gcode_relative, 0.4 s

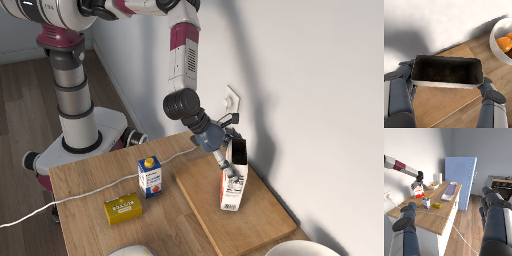R 439 21 1335, 44 89 -7, 89 -44 10, 126, tips 0 -75 145, 23 74 147, 0 74 147, -23 74 147. L 392 807 1083, -17 64 -75, 97 26 0, 116, tips 0 65 147, 23 -66 147, 0 -69 148, -23 -68 148. Camera 1122 906 1812, -72 -23 -65, -34 94 5

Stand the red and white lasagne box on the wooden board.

T2 G91 G1 X-0.1 Y0.1 Z-1.1 A0.0 B0.0 C0.0 S121.9
T2 M100 (thumb) 0.0 26.3 -2.2
T2 M100 (index) 0.0 -19.2 -2.1
T2 M100 (middle) 0.0 -9.9 -2.7
T2 M100 (ring) 0.0 -13.8 -2.9
